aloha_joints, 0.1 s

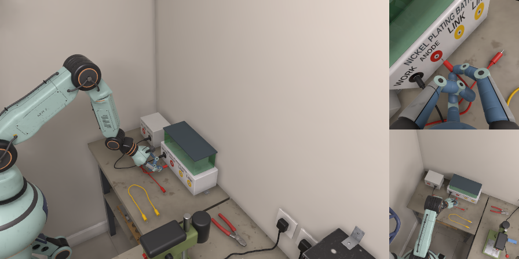R joints -7 47 116 -138 41 -48, 560 -40 50, 65 -36 -66, -76 -28 -59, 14, tips 0 29 102, 9 1 143, -8 1 143. Torso joints 280. Camera 50 -990 1047, 48 66 -58, 83 -55 6
[-0.116, 0.824, 2.017, -2.401, 0.722, -0.829, 0.10, 0.000, 0.029, 0.102, 0.009, 0.001, 0.143, -0.008, 0.001, 0.143, 0.280]

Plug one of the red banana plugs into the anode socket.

[-0.111, 0.822, 2.025, -2.443, 0.719, -0.835, 0.07, 0.000, 0.028, 0.102, -0.005, 0.000, 0.136, 0.007, 0.000, 0.135, 0.280]
